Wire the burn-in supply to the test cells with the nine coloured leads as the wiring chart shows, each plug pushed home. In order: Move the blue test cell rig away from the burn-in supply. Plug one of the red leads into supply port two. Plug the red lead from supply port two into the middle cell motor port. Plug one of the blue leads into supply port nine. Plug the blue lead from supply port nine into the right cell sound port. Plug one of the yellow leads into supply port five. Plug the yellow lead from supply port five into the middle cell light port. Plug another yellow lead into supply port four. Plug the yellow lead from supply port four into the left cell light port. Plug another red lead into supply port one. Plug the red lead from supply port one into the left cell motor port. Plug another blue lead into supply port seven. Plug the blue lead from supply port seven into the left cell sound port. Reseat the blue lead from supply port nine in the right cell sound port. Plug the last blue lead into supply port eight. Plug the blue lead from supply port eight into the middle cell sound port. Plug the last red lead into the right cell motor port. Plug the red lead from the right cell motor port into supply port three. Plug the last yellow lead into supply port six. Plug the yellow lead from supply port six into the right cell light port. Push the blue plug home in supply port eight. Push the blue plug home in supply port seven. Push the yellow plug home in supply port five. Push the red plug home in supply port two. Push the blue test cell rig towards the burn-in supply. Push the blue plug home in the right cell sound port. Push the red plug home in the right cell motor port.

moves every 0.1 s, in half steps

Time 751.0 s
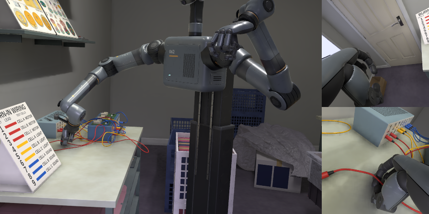C509 R381619669477597488474506596000t516541606i524548608m506545563r486543556e431518711 L549500516484598489580519557010t518472607i526435609m506456575r487460567e618531564

Rt501486502i501517501m500498507r500499505
Rt500478503i502528501m500501508r500497507
Rt500477502i502524501m500500509r500499506
Rt500481501i501518500r500499505
Rt501487500i501510500r500500504
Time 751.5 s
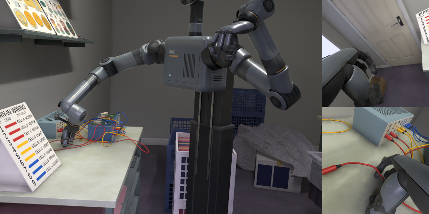C509 R381619669477596488474506596028t517516608i527576608m506544574r487541565e431518711 L549500516484598489580519557010t518472607i526435609m506456575r487460567e618531564

Rt501491500i501507500
R500498500
R500486500t500497499
R498468499i500497500
R497458498t500503499
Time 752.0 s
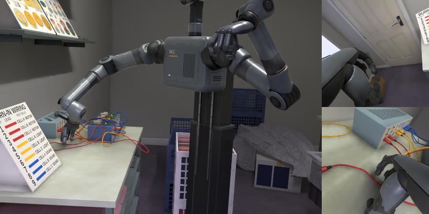C509 R381614669477596488474506596035t518511609i527580609m506544575r487541567e431516712 L549500516484598489580519557010t518472607i526435609m506456575r487460567e618531564

R493458495499500502500t500504499i500496501
R476458489497500505500
R463460480496500509500t499502499i500499500
R459466479496500509500t499501500
R463472480495500507500
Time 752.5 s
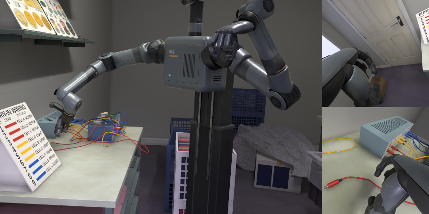C509 R373604664471594485473507596029t517515608i527577609m506544575r487541567e429511712 L549500516484598489580519557010t518472607i526435609m506456575r487460567e618531564

R479484488497500505500
hold
R500500500
hold
R498496499500498500500t500503499i500497500
